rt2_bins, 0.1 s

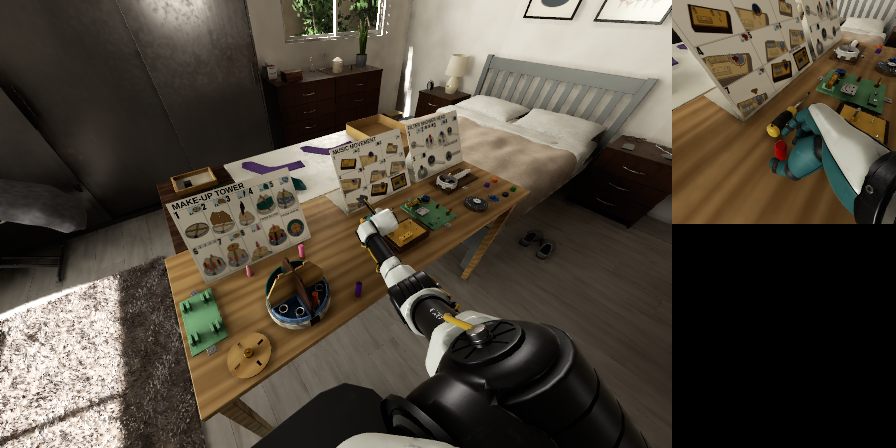R 590 -559 68, 55 18 -82, 31 -95 0, 26, tips 15 19 124, 15 75 125, 7 44 74, -10 40 66, -22 39 60. Base. Head -34 43. Camera 61 -52 741, 60 -41 -69, -56 -83 0

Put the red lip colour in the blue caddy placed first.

0 128 128 127 128 128 128 186 128 128 128 128 128 128 128 128 128 128 128 128 128 128 128 128 128 128 128 128
